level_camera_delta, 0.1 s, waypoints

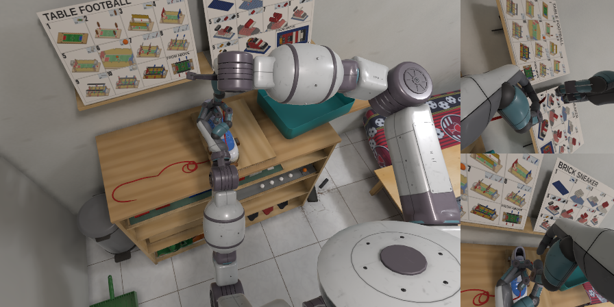R -39 654 650, -17 98 10, 7 -9 99, 5, tips 24 40 133, 27 76 135, 8 54 93. L -22 710 663, 46 -43 77, 86 0 -51, 0, tips 25 -51 133, 28 -66 135, 9 -56 79. Base. Camera 1826, 0 84 54, 100 0 0

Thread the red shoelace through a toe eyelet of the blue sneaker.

R499499500500499500500t500500500i499500500m500500500 L499500500500500500500t500493496i501508496m500500500
